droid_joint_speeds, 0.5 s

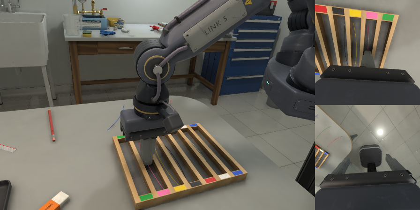R joints -27 38 15 81 -25 77 50, 444 31 1077, 0 0 -100, 0 -100 0, 110. L joints 44 49 4 69 -24 51 -77, 459 560 821, 0 0 -100, 75 66 0, 0. Torso joints 540. Camera 336 927 1162, 25 -85 -47, -94 -32 8

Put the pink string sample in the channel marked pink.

[0.00, 0.00, 0.00, 0.00, 0.00, 0.00, 0.00, 0.00, 0.00, 0.01, 0.00, 0.01, -0.01, -0.02, -0.01, 1.00, 0.000]
